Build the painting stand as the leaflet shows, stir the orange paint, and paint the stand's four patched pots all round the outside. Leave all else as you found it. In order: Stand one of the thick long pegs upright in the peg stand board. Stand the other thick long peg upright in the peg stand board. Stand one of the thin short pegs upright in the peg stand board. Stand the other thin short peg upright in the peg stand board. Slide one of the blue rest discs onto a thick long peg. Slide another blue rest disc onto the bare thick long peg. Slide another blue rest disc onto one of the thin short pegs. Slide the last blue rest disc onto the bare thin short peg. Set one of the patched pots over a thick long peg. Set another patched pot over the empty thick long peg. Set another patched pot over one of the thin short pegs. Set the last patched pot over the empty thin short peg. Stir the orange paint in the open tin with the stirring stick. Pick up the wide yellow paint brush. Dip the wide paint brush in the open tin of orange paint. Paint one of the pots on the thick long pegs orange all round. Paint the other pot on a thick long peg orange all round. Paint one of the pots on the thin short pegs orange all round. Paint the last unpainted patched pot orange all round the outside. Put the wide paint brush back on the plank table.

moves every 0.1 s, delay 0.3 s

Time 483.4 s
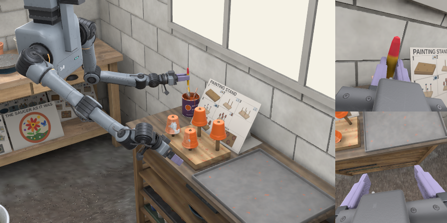C528 R507778666554576535554500416094e414740706 L533793904598499520520500402020e390778883

hold
L500489500
L500478500500500501500
L501469501
L501465500500500501500
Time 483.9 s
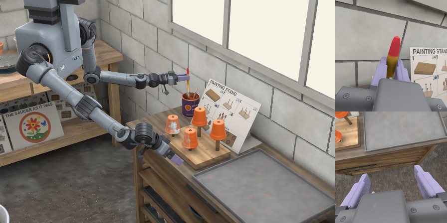C528 R507778666554576535554500416094e414740706 L533793904598499520520500402020e390778883

L501464498
L501466493500501501500
L502470478502504503500
L504476462505508505500
L505480454505509505500e507496508
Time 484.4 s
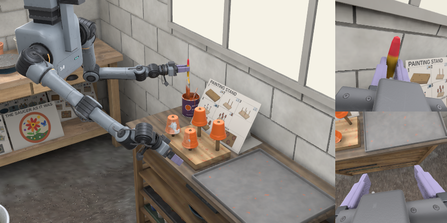C528 R507778666554576535554500416094e414740706 L533776903598501520520500402020e389777886

L505482450504509506500
L505485449503508506500
L505487448502508506500
L504489448501508507500
L503492448500508507500
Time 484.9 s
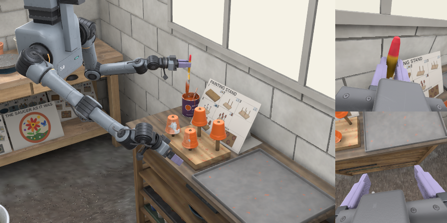C528 R507778666554576535554500416094e414740706 L535763883599509508507508401020e392775890

L503495447499507506500
L503497447498507506500
L502499446497507505500
L501502447496506504500
L499507447495507502500
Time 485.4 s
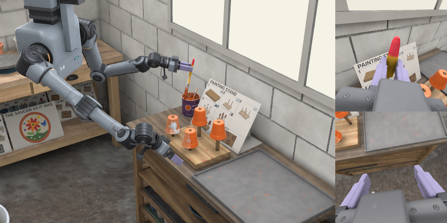C528 R507778666554576535554500416094e414740706 L536758854597522494492510401020e402777884

L498510447495508499500
L496514450494508495500e498505485
L495517454494508491500e492505488
L493520462495508488500e488504492
R500500500 L492523471496508486500
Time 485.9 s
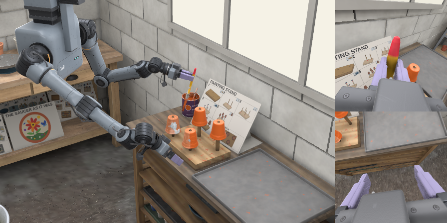C528 R507778666554576535554500416094e414740706 L536760824594526479478501402020e408779873

L493533484498506489500
L495543493499503494500
L498545496
L500540495
L502526485
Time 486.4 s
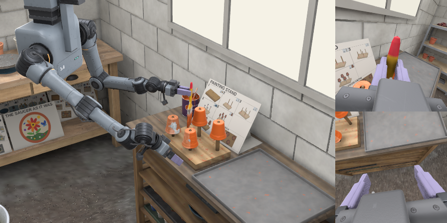C528 R507778666554576535554500416094e414740706 L532773806593504464464499407020e402781869

L503511476
L503492480500500500500
L501476490
L501470496
L501469494
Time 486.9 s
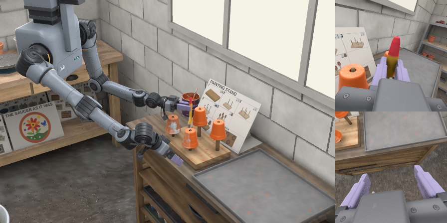C528 R507778666554576535554500416094e414740706 L532791799593502464464500407020e402782863

L501468493
L500472497
L496497511
L491525523
L486541519
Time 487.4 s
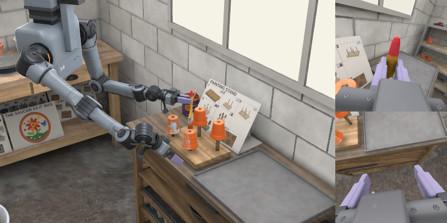C528 R507778666554576535554500416094e414740706 L533775795593502464464500407020e404782861

L487542506
L498530491
L507514482
L509492486
L504477493
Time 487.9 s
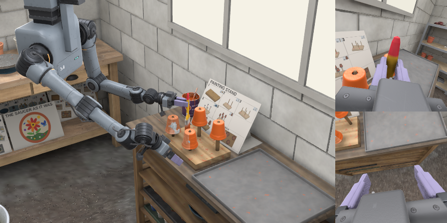C528 R507778666554576535554500416094e414740706 L528787801593501463463499407020e398782865

L503470496
L504468494
L504468494
L501472496
L492493504
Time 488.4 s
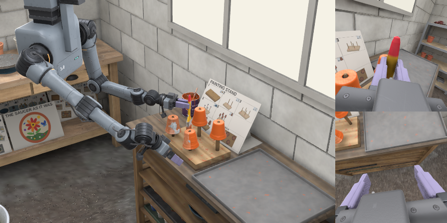C528 R507778666554576535554500416094e414740706 L530782795593502464464500407020e401782861

L482516511
L478529506
L480530494
L483528482
L487525477
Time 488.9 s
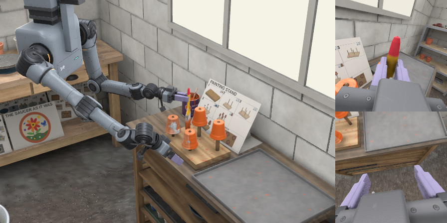C528 R507778666554576535554500416094e414740706 L527776796593502463463499407020e399783863

L502519480
L517511487
L516498494
L507486499
L503480499
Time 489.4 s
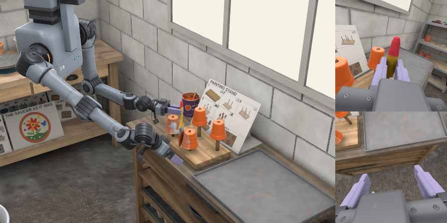C528 R506778666554576535554500416094e414740706 L520790788593501464464499407020e394783857

L506476498
L507474498
L506473498
L505473498
L502477498
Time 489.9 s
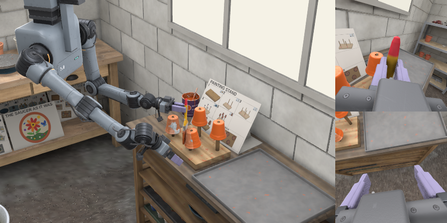C528 R507778666554576535554500416094e414740706 L526783786593503464464499407020e399783855

L490494493
L477514488
L473526484
L479528482
L490529478
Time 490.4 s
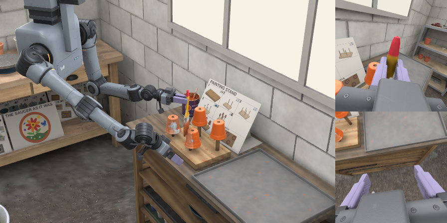C528 R507778666554576535554500416094e414740706 L526772784593502463463499407020e400783853

L498528476
L500517484
L500506495
hold
hold
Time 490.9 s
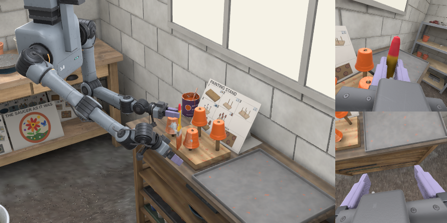C528 R507778666554576535554500416094e414740706 L517788773593501464464499407020e394783847

L512503506
L522505512
L518492509
L508478504
L505470503
